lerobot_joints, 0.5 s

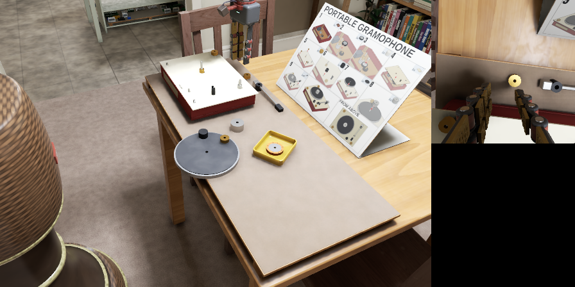R joints -13 64 13 41 1 62 3, 829 187 110, -1 1 -100, 17 -99 -1, 37. Torso joints 254. Base. Camera 294 -766 658, 32 69 -65, 91 -42 0
{"j1.pos": -13.0, "j2.pos": 63.7, "j3.pos": 12.6, "j4.pos": 41.1, "j5.pos": 0.5, "j6.pos": 62.4, "j7.pos": 3.0, "grip.pos": 28, "t1.pos": 254.4, "forward.pos": 0.0, "left.pos": 0.0, "turn_left.pos": 0.0}

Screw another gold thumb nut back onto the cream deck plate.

{"j1.pos": -11.5, "j2.pos": 67.4, "j3.pos": 11.1, "j4.pos": 37.9, "j5.pos": 0.1, "j6.pos": 63.3, "j7.pos": -14.1, "grip.pos": 28, "t1.pos": 254.5, "forward.pos": 0.0, "left.pos": 0.0, "turn_left.pos": 0.0}
